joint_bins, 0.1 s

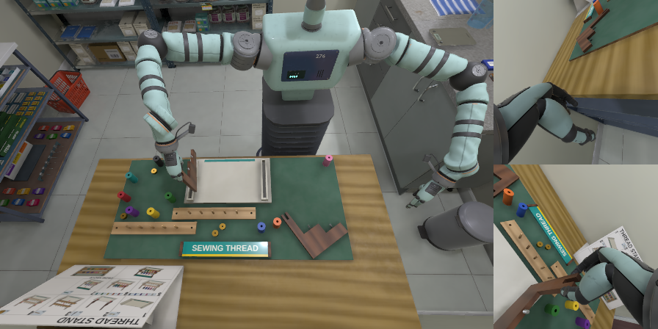R joints 77 101 -78 103 109 -63 31, 459 -452 253, -13 -11 -99, 98 13 -15, 14, tips 14 20 104, 13 55 105, 5 37 52. L joints 51 78 -72 82 130 -39 -37, 499 395 64, 0 0 -100, -75 66 0, 34, tips 13 -8 105, 13 -71 106, 5 -37 62. Torso joints 329. Base. Camera 787 -196 913, -48 -5 -88, 0 100 -5

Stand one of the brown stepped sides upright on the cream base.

127 129 127 128 123 129 134 2 128 128 128 128 128 128 128 128 128 128 128 128 128 128 128 128 105 128 128 128 128 128 128 128 128 128 128 128 128 128
